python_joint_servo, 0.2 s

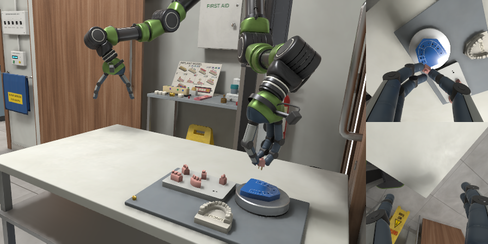R joints -25 43 36 18 -116 28, 566 43 148, 0 0 -100, 100 0 0, 126, tips 0 -75 146, 12 74 147, -12 74 147. L joints 79 14 78 36 -78 112, 232 691 112, -2 -5 -100, 97 25 -3, 4, tips 0 11 146, 12 -14 148, -12 -6 146. Torso joints 839. Base. Camera 552 1257 334, -22 -95 -23, -97 22 6
right.servo_j([-0.442, 0.753, 0.634, 0.310, -2.016, 0.485])
right.gripper.move(0.126)
right.move_thumb(0.000, -0.075, 0.146)
right.move_index(0.012, 0.074, 0.147)
right.move_middle(-0.012, 0.074, 0.147)
left.servo_j([1.387, 0.239, 1.366, 0.626, -1.363, 1.962])
left.gripper.move(0.004)
left.move_thumb(0.000, 0.011, 0.146)
left.move_index(0.012, -0.014, 0.148)
left.move_middle(-0.012, -0.006, 0.146)
torso.move(0.839)
base.move(0.000, 0.000, 0.000)

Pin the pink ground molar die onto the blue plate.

right.servo_j([-0.442, 0.754, 0.632, 0.310, -2.015, 0.485])
left.servo_j([1.356, 0.173, 1.451, 0.418, -1.131, 2.421])
left.gripper.move(0.000)
left.move_thumb(0.000, 0.007, 0.144)
left.move_index(0.012, -0.008, 0.146)
left.move_middle(-0.012, -0.007, 0.146)
